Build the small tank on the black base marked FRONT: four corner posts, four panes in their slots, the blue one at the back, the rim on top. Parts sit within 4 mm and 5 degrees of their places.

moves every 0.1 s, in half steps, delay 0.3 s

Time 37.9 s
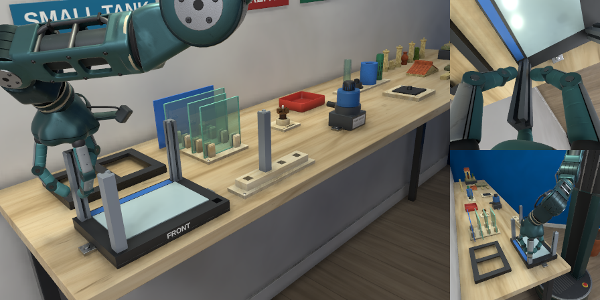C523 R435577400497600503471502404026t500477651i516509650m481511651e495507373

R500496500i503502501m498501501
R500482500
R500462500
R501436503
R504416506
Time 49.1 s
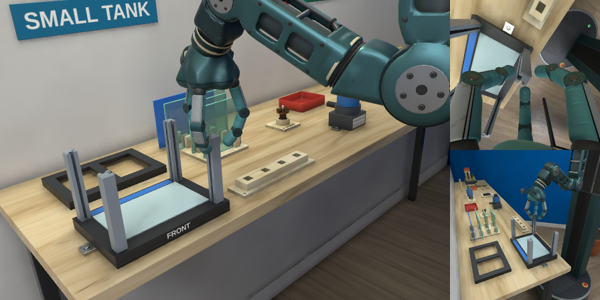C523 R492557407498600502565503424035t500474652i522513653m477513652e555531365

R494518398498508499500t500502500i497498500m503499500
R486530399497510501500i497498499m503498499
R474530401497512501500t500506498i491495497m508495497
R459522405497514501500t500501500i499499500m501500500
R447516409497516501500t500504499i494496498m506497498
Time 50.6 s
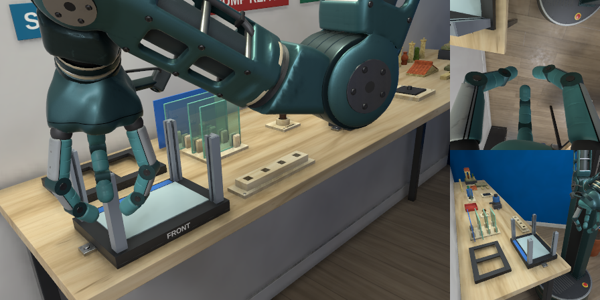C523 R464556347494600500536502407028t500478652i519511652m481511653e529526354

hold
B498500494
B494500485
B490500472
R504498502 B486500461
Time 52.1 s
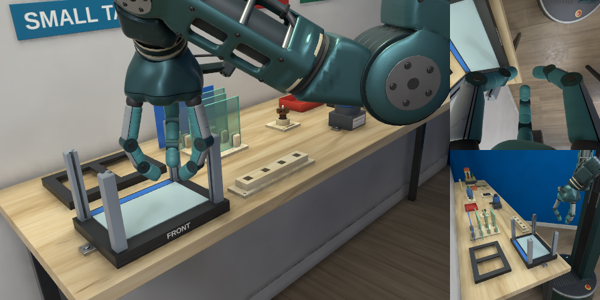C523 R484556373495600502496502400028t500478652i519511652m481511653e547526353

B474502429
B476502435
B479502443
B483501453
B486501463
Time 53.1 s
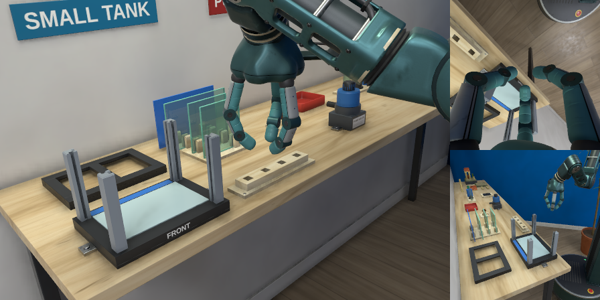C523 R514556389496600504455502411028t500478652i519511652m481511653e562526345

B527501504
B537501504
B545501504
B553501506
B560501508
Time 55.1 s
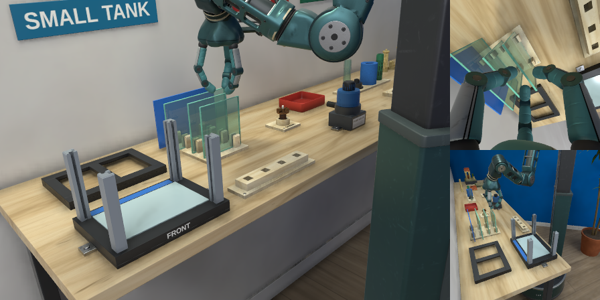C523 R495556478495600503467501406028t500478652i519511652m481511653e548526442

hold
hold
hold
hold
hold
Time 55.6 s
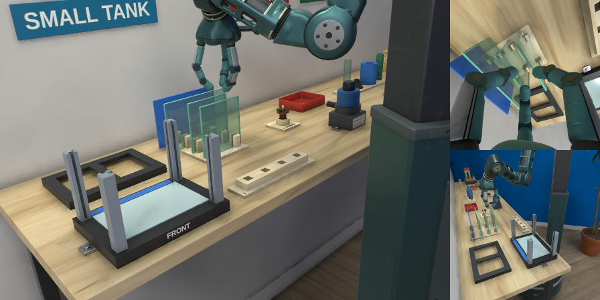C523 R494556479495600504468502405028t500478652i519511652m481511653e548526444

hold
hold
R498516490497498497500
R495534487494498493500
R494552489494498493500
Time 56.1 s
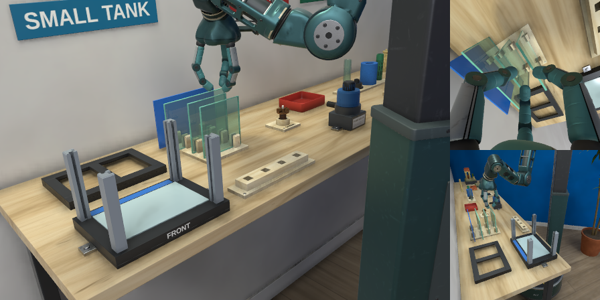C523 R494556480495600503468502405028t500478652i519511652m481511653e548526444

R496562494496500494500
R500570496499500497500
R499568497t500503500i498499500m503498500
R501558498t500504499i495497498m505497498
R500544500t500513495i484491492m517490492
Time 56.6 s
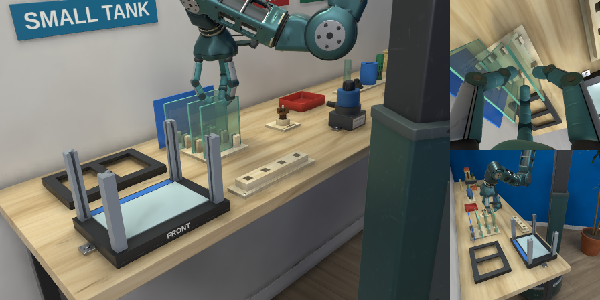C523 R493568478501600500469500405028t500478652i519511652m481511653e549527443

R500524500t500502499i498499499m503499499
R500508500t500507497i491495496m510494495
Rt500494503i507504504m492505504
Rt500497503m494504504
Rt500499502m494504503
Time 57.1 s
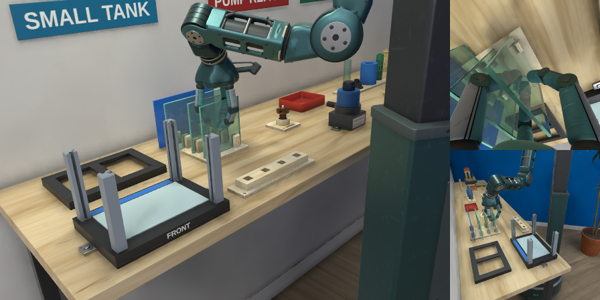C523 R493579477500600500469500405010t500486650i512507649m490506649e550527442

Rt500504501
Rt500505500
Rt500505500
Rt500505500
Rt500505500
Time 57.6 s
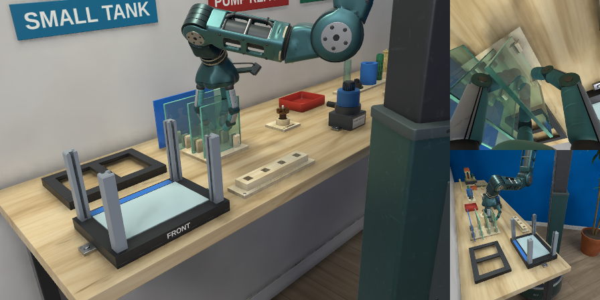C523 R493579477500600500469500405018t500486652i517510652m484509652e551527442

Rt500505500
Rt500501500i499499500m501499500
Rt500511493i484491492m516491492
Rt500522485i470483480m529483480
R500500500t500528479i466480471m534480471
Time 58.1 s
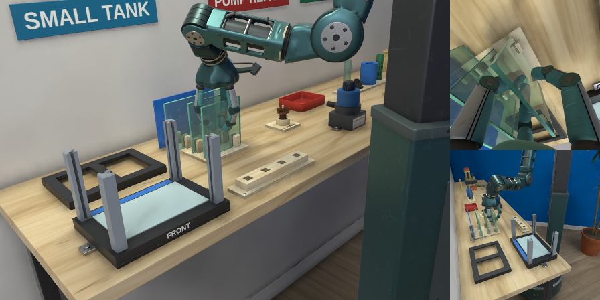C523 R493579477500600500469500405013t500493653i517510652m484509652e551527442

Rt500521485i474485479m523487481
Rt500520487i477486483m520488484
Rt500522484i474485479m523487481
Rt500525482i471483476m526485477
Rt500526481i469482474m527484476
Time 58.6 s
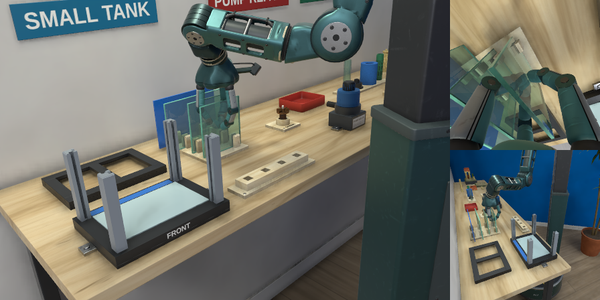C523 R493579477500600500469500405000t500496650i511506650m494504648e551527442

R500496500
R500482500
R500462500
R495438496500498500500
R488424488500492500500
R468432467501480498500
R450448449501470498500
R438462440501464498500
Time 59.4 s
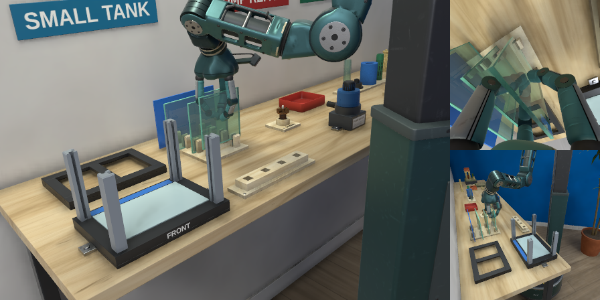C523 R492570477500600500470500405000t500496650i510506650m494504648e548527443

R438472440501464498500
R439478438501464498500
R439480438500462500500
R442480437502462501500
R444480436502462501500
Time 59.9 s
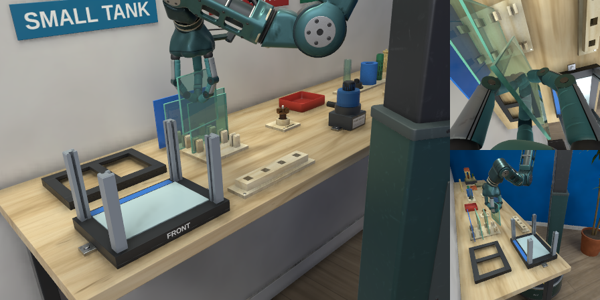C523 R479558463502600502498502400000t500496650i510506650m494504648e538523438

R447482435502464501500
R451482434502464501500
R455482430502462501500
R459480427500462500500
R463480426500464500500
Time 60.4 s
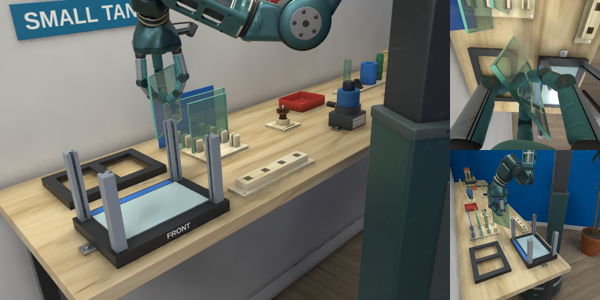C523 R464553446501600504532503405000t500496650i510506650m494504648e530518431

R466480425502464501500
R471482423502464501500
R475482420501462503500
R478482417499462502500
R481482416500464500500
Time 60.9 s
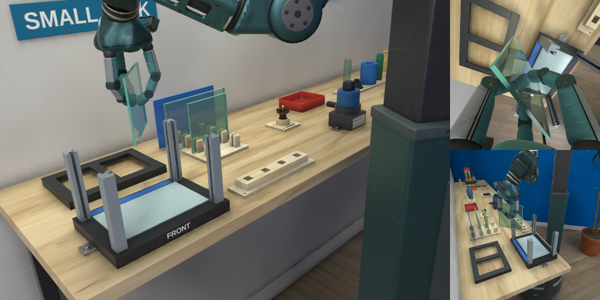C523 R454548427500600506561505421000t500496650i510506650m494504648e525514423

R482482417502464501500
R482482417501462503500
R482484417501462503500
R483484420501466503500
R487490436500474500500
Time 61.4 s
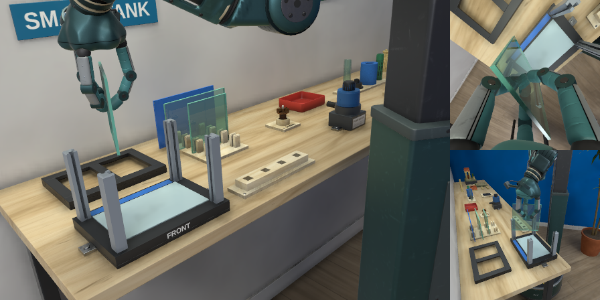C523 R448544405497600507584506446000t500496650i510506650m494504648e522510414

R490496457500482500500
R496500479499490502500
hold
hold
R499500502498500499500
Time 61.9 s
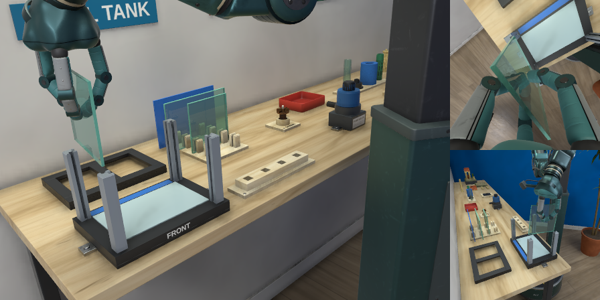C523 R444542389495600507595507468000t500496650i510506650m494504648e520506408

R500500500
hold
hold
R501502498502496501500
R499504497502490501500
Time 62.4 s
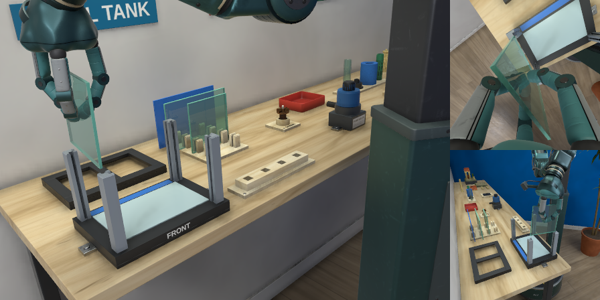C523 R444542389494600506595507469000t500496650i510506650m494504648e521506408

R499504497503490499500
R499504497503494499500
R501506498
R501510498
R503510499
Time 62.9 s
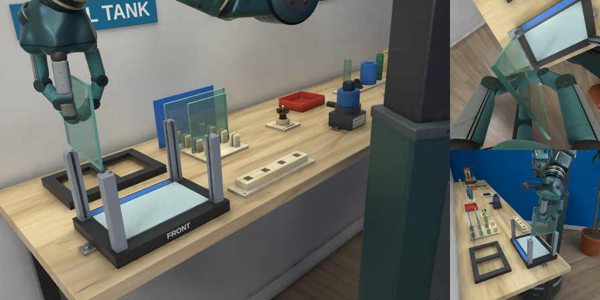C523 R444543388494600507596507474000t500496650i510506650m494504648e521506408

R503508497
hold
R503504499498500499500
R499506502495500496500
R496508505492500494500
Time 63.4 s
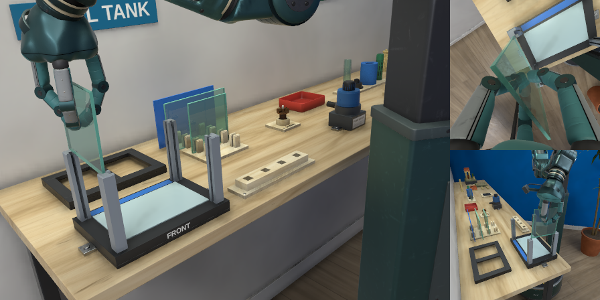C523 R445545387494600508596508475000t500496650i510506650m494504648e522507408

R492512508492500494500
R494518508492500492500
R498514506
R499504502498500499500
hold
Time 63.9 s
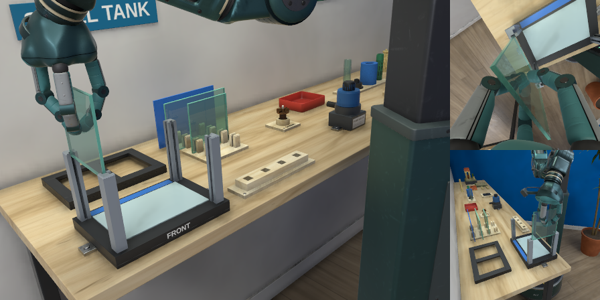C523 R444547388498600502597502475000t500496650i510506650m494504648e520506410

hold
R500516500
R500534500
R500554500
R500566500
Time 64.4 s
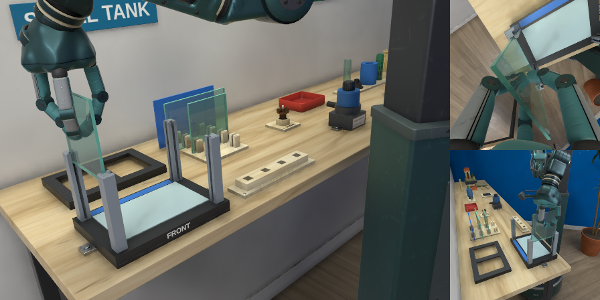C523 R444549389499600501597501475000t500496650i510506650m494504648e520506410

R502572501
R502572501
R500564500
R500552500
R500536500
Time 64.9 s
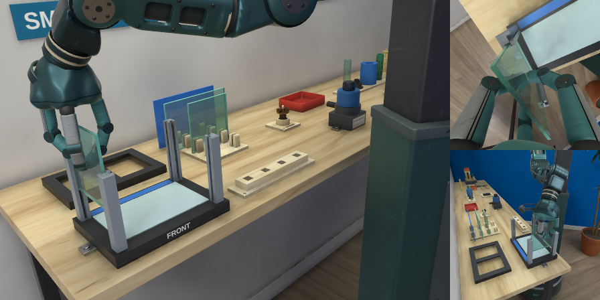C523 R444565389500600501597500475000t500496650i510506650m494504648e521507411

R500524500
R500512500
R500506500
R500504500
hold
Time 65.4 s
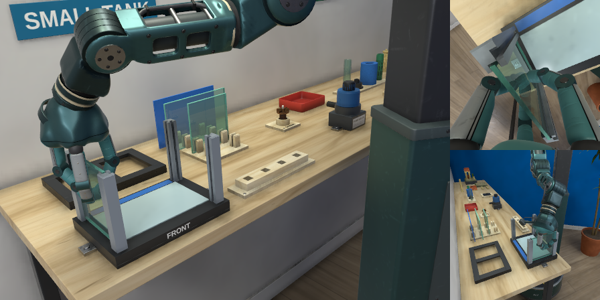C523 R444576389500600501597501475000t500496650i510506650m494504648e520507410

hold
Rt500520486i476486482m521488483
Rt500507496i491495495m508495495
Rt500499500i500500501m499500500
Rt500499500i501500500
Rt500498500i501501500m499501500
Rt500498499i501501499m499501499
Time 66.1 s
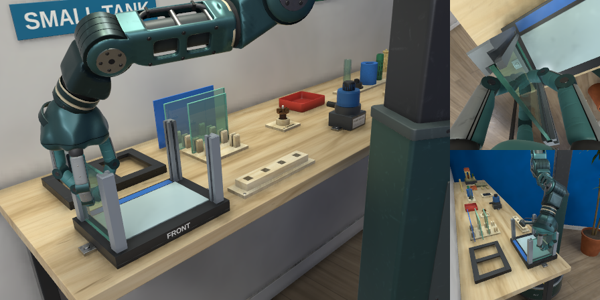C523 R443576388499600501597501475000t500495651i511506650m493504649e520506410

Rt500492500i505503500m495503501
Rt500484501i510506501m491505502
Rt500485502m492505503
Rt500492501i505503501
Ri500500501m497502502
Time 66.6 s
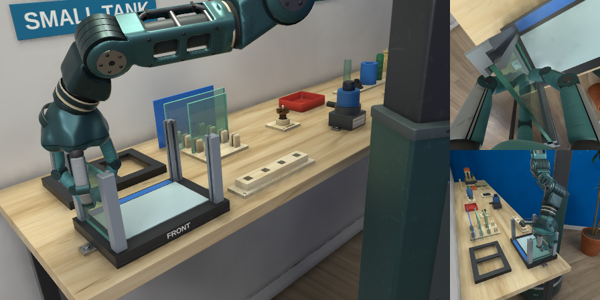C523 R444577389499600501597501475011t500489651i515509650m489506649e520506410

Ri497498501
R500496500
R500478500i498499500
R499458502
R500430506500502500500
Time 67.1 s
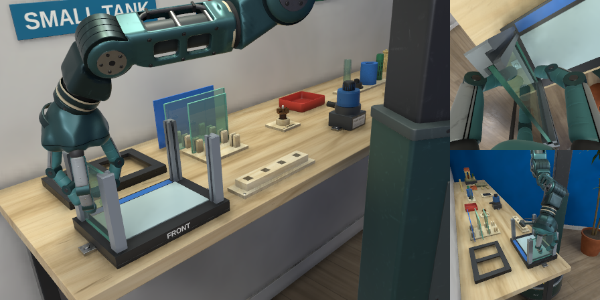C523 R444576389499600501597501475028t500478652i520512652m481511652e520506410

R500410511500504500500
R496396520500508500500
R493396534501512498500
R488406556501520498500
R485424574501526498500
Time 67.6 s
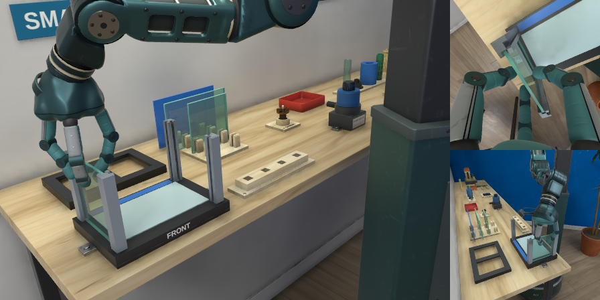C523 R443560390499600501596501473027t500478652i519511652m481511652e521508412

R480452589500532500500
R478478601500538500500
R479506604499540497500
R481522605501538498500
R487530601500538500500
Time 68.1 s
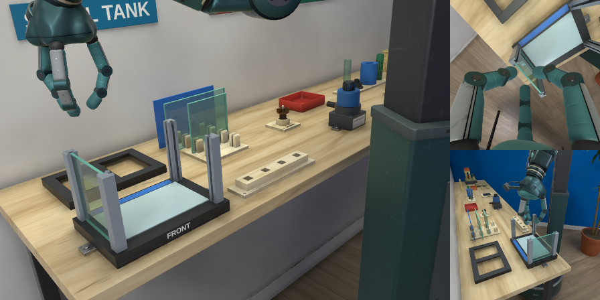C523 R440541408499600501588501452027t500478652i519511652m481511652e515504418

R492530598502538501500
R502530594502538501500
R510530591500538500500
R523528585499540502500
R531524582502540501500
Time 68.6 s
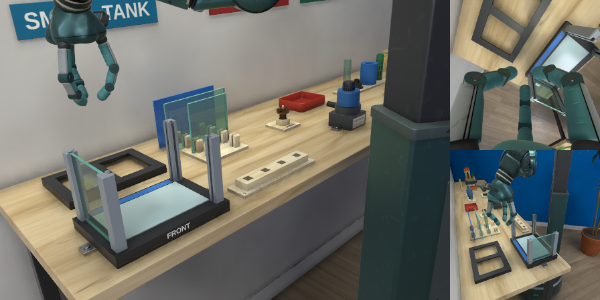C523 R436547434501600500566500425027t500478652i519511652m481511652e511503429

R542522576502538501500
R552520573500538500500
R563518567500538500500
R570516566500538500500
R579514561501538498500
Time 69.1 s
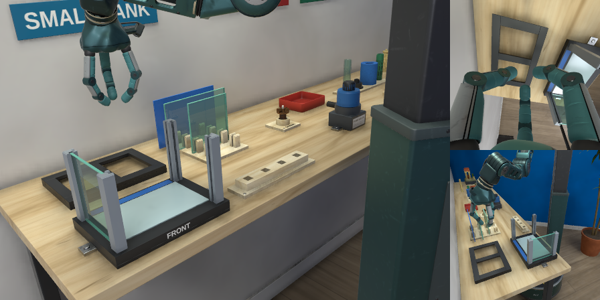C523 R443554456500600500536500407027t500478652i519511652m481511652e516507438

R587512557501538498500
R590512555500540500500
R592512555500540500500
R590512555501538498500
R583510550501534498500
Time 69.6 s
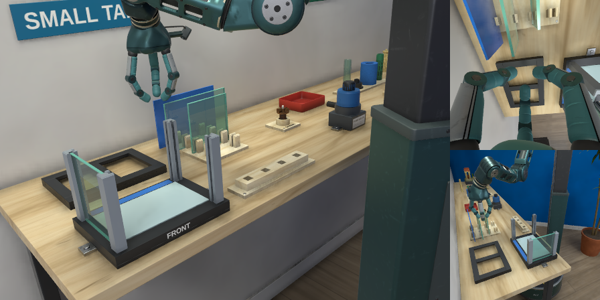C523 R463557472500600500501500400027t500478652i519511652m481511652e528517444

R564510539499526497500
R543506526501518498500
R521504513501510498500
R507500503
R500500500500500500500
